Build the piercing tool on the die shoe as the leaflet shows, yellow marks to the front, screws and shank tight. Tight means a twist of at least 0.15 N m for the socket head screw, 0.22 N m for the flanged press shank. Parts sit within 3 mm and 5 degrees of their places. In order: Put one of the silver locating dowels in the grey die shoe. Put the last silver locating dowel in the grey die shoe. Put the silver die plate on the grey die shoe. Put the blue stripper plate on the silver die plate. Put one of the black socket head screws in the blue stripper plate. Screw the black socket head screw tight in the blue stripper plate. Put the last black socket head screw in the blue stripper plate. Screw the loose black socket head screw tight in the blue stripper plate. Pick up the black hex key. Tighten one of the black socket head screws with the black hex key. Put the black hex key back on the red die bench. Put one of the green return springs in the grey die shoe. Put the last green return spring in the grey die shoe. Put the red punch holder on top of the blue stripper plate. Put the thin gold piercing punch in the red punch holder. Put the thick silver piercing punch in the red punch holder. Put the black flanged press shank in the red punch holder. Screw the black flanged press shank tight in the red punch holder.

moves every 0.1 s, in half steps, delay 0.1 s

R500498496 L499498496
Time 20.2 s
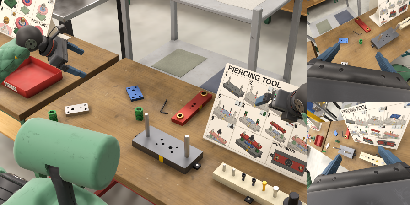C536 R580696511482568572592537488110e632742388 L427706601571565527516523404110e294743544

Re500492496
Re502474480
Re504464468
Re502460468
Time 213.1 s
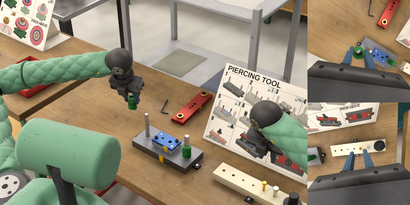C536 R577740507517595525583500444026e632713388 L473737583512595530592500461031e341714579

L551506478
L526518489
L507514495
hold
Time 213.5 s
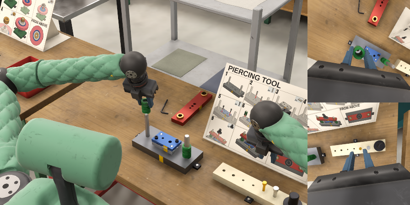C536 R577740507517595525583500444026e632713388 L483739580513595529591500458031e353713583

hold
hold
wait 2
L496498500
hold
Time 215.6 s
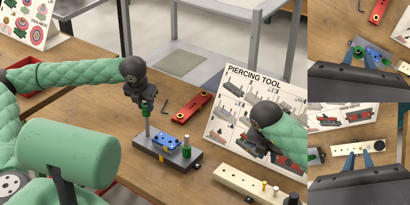C536 R577740507517595525583500444026e632713388 L482742580514595529591500458031e353715583

L496518498
L498540498
L498556500
L498564500
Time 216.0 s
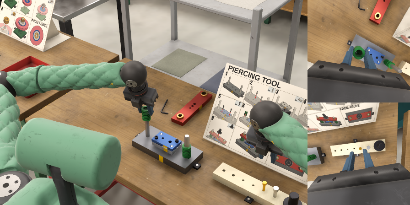C536 R577740507517595525583500444026e632713388 L482748580514595529591500458031e352717583

L496566500
L498564498e500528502
L498552498500502500500
L498538498
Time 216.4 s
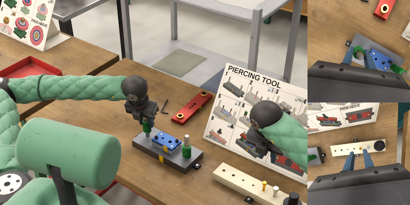C536 R577740507517595525583500444026e632713388 L482763580513595529591500458031e351723583

L498524498
L498514498
hold
hold
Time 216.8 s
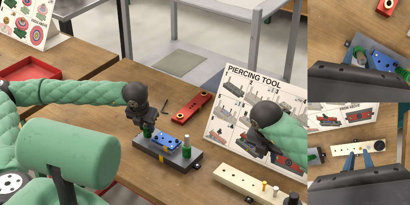C536 R577740507517595525583500444026e632713388 L482767580514595529591500458031e350726583

L498500498500500500515
hold
hold
hold
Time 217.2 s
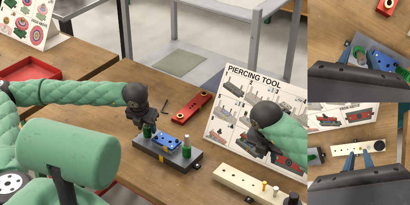C536 R577740507517595525583500444026e632713388 L482768580514595529591500458046e350726583

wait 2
L498484500
L498458500
L498428500
L498404498e514460504
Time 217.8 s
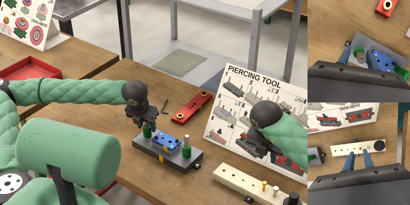C536 R577740507517595525583500444026e632713388 L482764580514595529591500458046e351725583

L511404509e525460507
L530420532500502500500e541466511
L550452555500506500500
L564482570502508500500
